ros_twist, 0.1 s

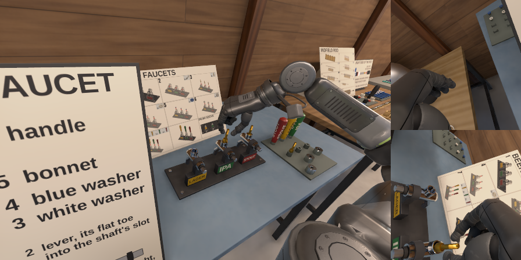R 339 -451 155, 17 -10 -98, 76 64 6, 7, tips 15 31 124, 16 63 125, 6 44 74, -10 40 66, -22 39 59. L 340 268 237, 0 0 -100, -100 0 0, 96, tips 15 12 123, 21 -106 124, 4 -106 125, -13 -107 122, -28 -104 102. Base. Head -45 29. Camera 128 -65 439, 55 -61 -57, -69 -71 10

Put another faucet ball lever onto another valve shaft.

right_twist: {linear: {x: 0.000, y: 0.000, z: 0.000}, angular: {x: 0.00, y: 0.00, z: 0.00}}
right_gripper: {position: 0.002}
right_thumb: {thumb_x: 0.000, thumb_y: 0.021, thumb_z: 0.000}
right_index: {index_x: 0.001, index_y: -0.017, index_z: 0.000}
right_middle: {middle_x: 0.000, middle_y: 0.000, middle_z: 0.000}
right_ring: {ring_x: 0.000, ring_y: 0.000, ring_z: 0.000}
right_little: {little_x: 0.000, little_y: 0.000, little_z: 0.000}
left_twist: {linear: {x: 0.000, y: 0.000, z: 0.000}, angular: {x: 0.00, y: 0.00, z: 0.00}}
left_gripper: {position: 0.096}
left_thumb: {thumb_x: 0.000, thumb_y: 0.000, thumb_z: 0.000}
left_index: {index_x: 0.000, index_y: 0.000, index_z: 0.000}
left_middle: {middle_x: 0.000, middle_y: 0.000, middle_z: 0.000}
left_ring: {ring_x: 0.000, ring_y: 0.000, ring_z: 0.000}
left_little: {little_x: 0.000, little_y: 0.000, little_z: 0.000}
cmd_vel: {linear: {x: 0.000, y: 0.000}, angular: {z: 0.00}}
head: {pan: 0.00, tilt: 0.00}
